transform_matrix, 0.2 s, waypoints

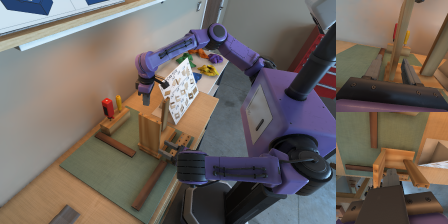R 586 -74 311, 1 1 -100, -2 -100 -1, 0. L 468 31 129, 95 -32 0, -32 -95 0, 50. Base. Camera 425 537 874, 6 -71 -70, -98 -17 9
right matrix: 1.000 -0.023 0.007 0.586 -0.023 -1.000 0.008 -0.074 0.006 -0.008 -1.000 0.311; gripper: 0.000
left matrix: -0.002 -0.321 0.947 0.468 0.002 -0.947 -0.321 0.031 1.000 0.001 0.003 0.129; gripper: 0.050
base: 0.000 0.000 0.000

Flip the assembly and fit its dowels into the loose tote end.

right matrix: 1.000 -0.023 0.006 0.585 -0.023 -1.000 0.004 -0.073 0.006 -0.004 -1.000 0.311; gripper: 0.005
left matrix: 0.001 -0.325 0.946 0.467 0.002 -0.946 -0.325 0.018 1.000 0.003 0.000 0.128
